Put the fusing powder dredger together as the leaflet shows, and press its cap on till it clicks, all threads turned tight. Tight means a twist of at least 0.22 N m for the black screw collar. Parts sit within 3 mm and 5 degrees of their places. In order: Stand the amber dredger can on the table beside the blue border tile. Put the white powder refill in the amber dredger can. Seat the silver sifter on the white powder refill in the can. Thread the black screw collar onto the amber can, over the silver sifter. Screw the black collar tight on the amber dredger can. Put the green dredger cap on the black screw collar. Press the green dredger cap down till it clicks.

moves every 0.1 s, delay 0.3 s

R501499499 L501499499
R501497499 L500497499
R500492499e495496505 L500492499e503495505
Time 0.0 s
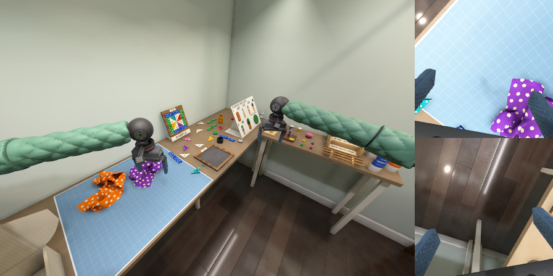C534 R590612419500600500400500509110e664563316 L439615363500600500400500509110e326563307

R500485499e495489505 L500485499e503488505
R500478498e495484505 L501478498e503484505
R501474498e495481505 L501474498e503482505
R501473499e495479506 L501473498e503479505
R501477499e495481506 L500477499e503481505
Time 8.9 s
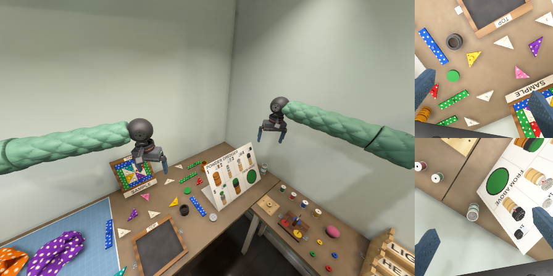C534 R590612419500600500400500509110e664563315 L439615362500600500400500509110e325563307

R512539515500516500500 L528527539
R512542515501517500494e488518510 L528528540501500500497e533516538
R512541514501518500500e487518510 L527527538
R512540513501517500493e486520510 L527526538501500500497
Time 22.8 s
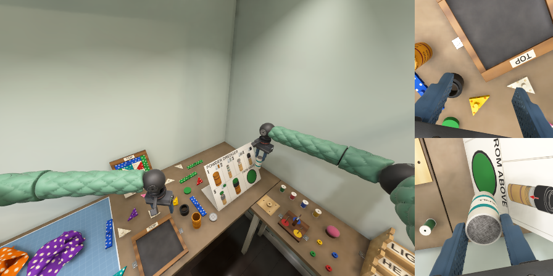C534 R585653426500600500436500577039e655582320 L445660343500600500400500509070e327580305

R457502466500499501500e489508508 L478509496
R457502466499498501500e487510509 L490505498
R457502465e486509510
R457501465500498500500e485509511
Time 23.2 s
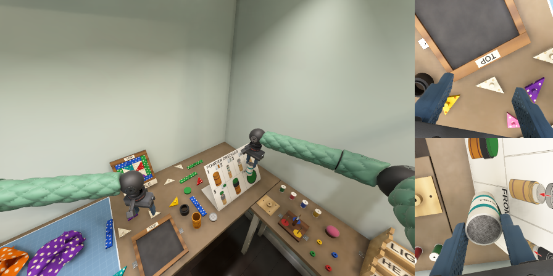C533 R568654412501600501435500576039e655584321 L427660340500600500400500509070e317572287

R458501466e483510512
R456501465500498500500e481511513
R457500466e479511514
R456501465500498501500e478511514
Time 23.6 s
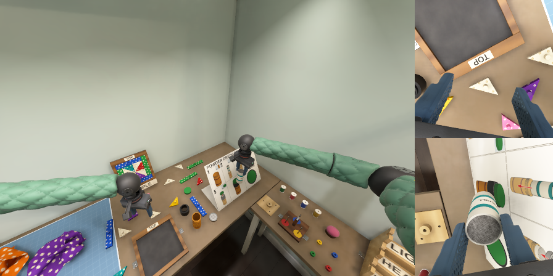C533 R552655400500600500433500574039e651587323 L424662340500600500400500509070e316571285

R456502464
R457501465
R458501466499499500500
R457501466499498500500e469512517
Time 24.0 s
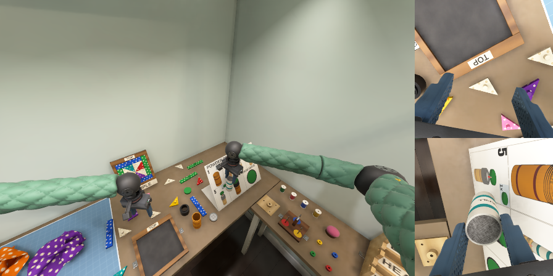C533 R531656384500600501431500573039e644591328 L424662340500600500400500509070e316571285

R458501466500498500500e468511517
R457501465e466512516
R458502466500498500500e464514515
R460503468e464513514
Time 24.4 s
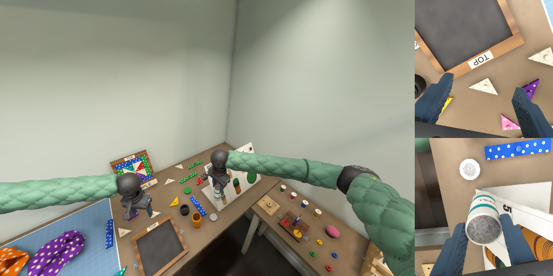C533 R513657370500600500430500571039e634596334 L424662340500600500400500509070e317571285

R464504471500499501500
R473503478500499501500
R482502484
R492500491
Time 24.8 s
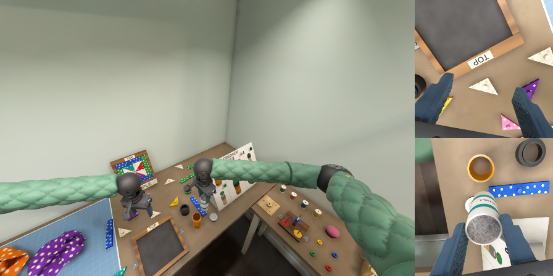C533 R495659356501600500428501570039e620601340 L425662340500600500400500509070e317571285

hold
hold
hold
hold
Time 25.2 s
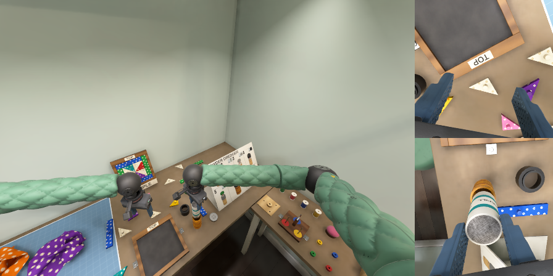C533 R487660349500600500428500569039e613605342 L425662340500600500400500509070e317571285

hold
R501499499
R502499499 L502499498
hold
L502498499
hold
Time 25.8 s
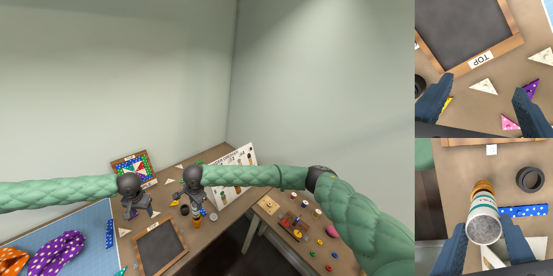C533 R487660349500600500428500569039e613605342 L425662340500600500400500509070e317571285

hold
R501505498
R501511498
R502514499
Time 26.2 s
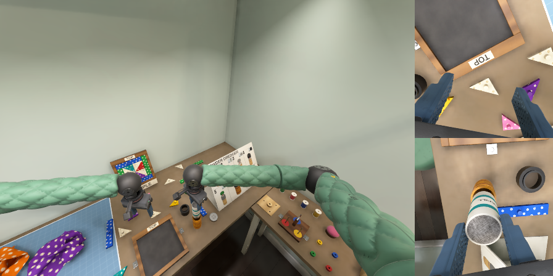C533 R487660349500600500428500569039e613605342 L425662340500600500400500509070e317571286

R502512500
R501514499
R501518498e496507498
R501524498e496509497
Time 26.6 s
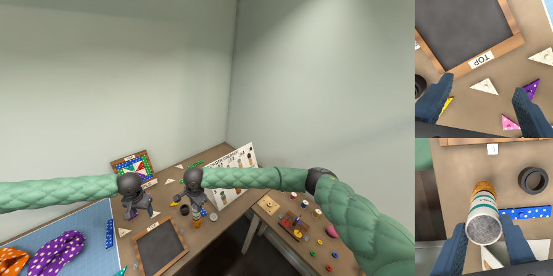C533 R487664349500600500427500569039e613607341 L425662340500600500400500509070e317571286

R501527499e495512496
R501528499e495514495
R501526499e495513495
R501521498e495510496
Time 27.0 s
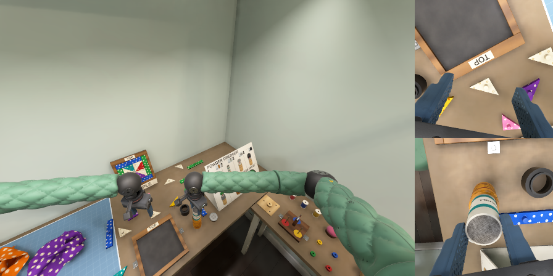C533 R487672349500600500428500569039e613610339 L425662340500600500400500509070e317571286

R500514499
R500506499
hold
hold
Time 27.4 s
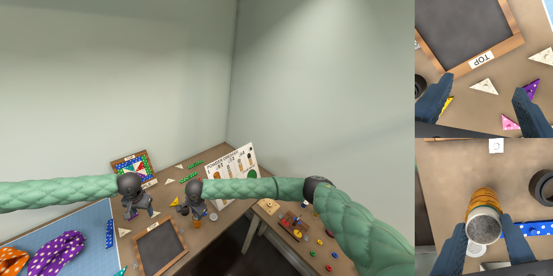C533 R487684349500600500427500569039e612615337 L425662340500600500400500509070e317571286

R501499499500500500517
hold
hold
hold
R501499498
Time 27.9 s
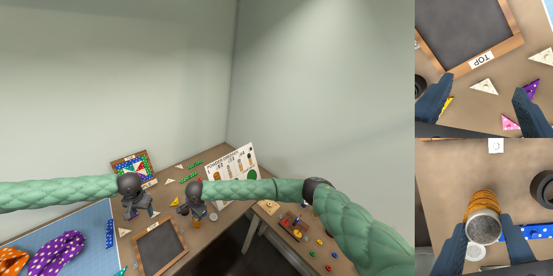C533 R487685349500600500428500569039e612616337 L425662340500600500400500509070e317571286

hold
hold
hold
R501490499500500500512
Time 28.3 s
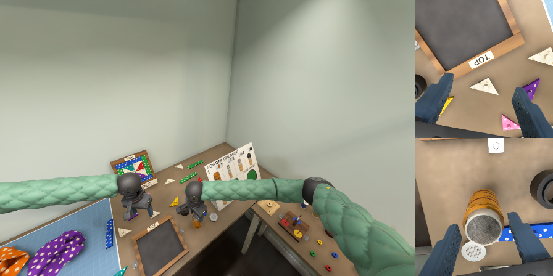C533 R487686349500600500428500569056e612616337 L425662340500600500400500509070e317571286

R504483500500500500522
R518488505
R532500509
R540512511e529495488
R540519511e527496487
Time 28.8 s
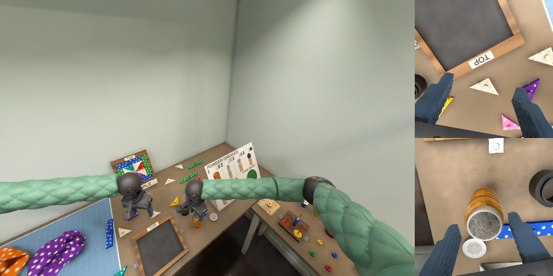C533 R487683349500600500427500569057e612615337 L425662340500600500400500509070e317571286

R531518509
R520512505
R510505502
R504501500
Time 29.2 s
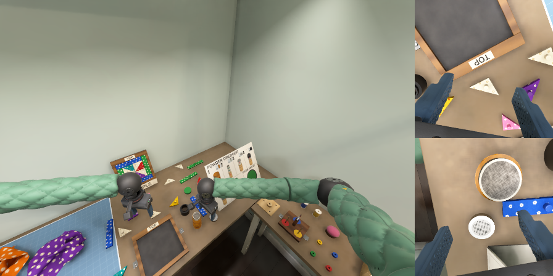C533 R502686354500600500428500569078e625612332 L425662340500600500400500509070e317571286

hold
hold
R504507500501500500494
R506516503501500500483
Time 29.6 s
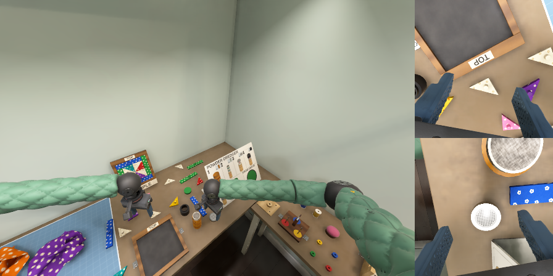C533 R507690356500600500427500569078e628613329 L425662340500600500400500509070e317571285

R508527505500500500500
R508532506500500500497e495511497
R506529504e494509498
R502520501
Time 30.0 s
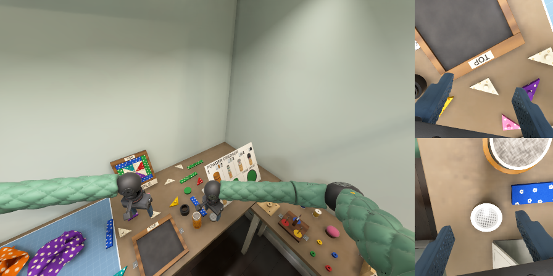C533 R508694356500600500427500569062e629614328 L425662340500600500400500509070e317571286

R501510499
R501502499
hold
R501498499500500500484
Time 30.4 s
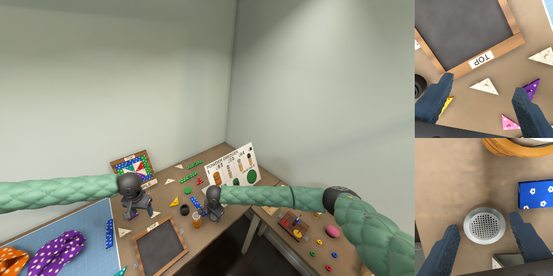C533 R510706358500600500427500569059e628618326 L425662340500600500400500509070e317571285

hold
hold
hold
hold
hold
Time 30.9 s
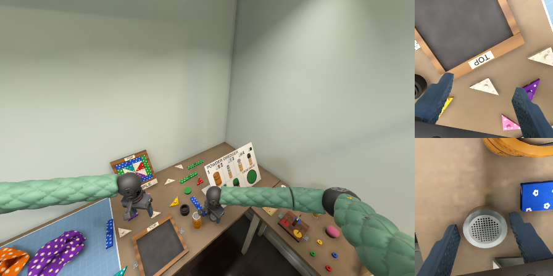C533 R510707358500600500427500569059e628618326 L425662340500600500400500509070e317571286

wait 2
R500491499
R499481498
R498469498
R497459497e500484510
R493453496e498481513
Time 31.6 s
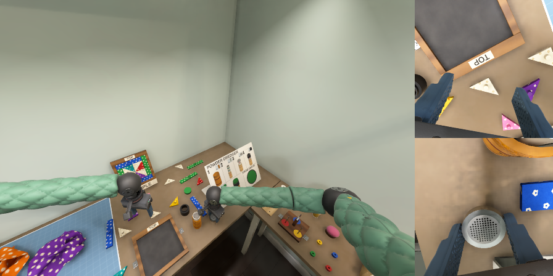C533 R510705358500600500427500569047e628618326 L425662340500600500400500509070e317571286

R488450495500501500500e494483514
R478457490e484489516
R469465487e474495518
R462479484500501500500e467502518
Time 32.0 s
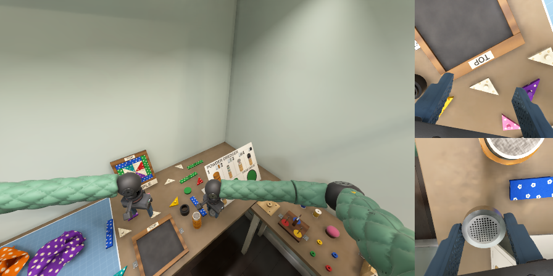C533 R509692358500600500428500569047e629612330 L425662340500600500400500509070e317571286

R462490484e465507515
R470497486e471508510
R481498491e480506506
R492499495
